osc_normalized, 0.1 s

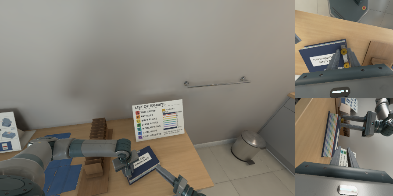R 454 84 102, 34 94 -5, 2 5 100, 24. L 382 247 79, 0 0 -100, -75 66 0, 35. Base. Camera 137 32 853, 75 29 -59, 36 -93 0

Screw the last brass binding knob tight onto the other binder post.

[0.000, 0.000, 0.000, 0.000, 0.000, 0.000, 0.62, 0.000, 0.000, 0.000, 0.000, 0.000, 0.000, 0.73, 0.000, 0.000, 0.000]
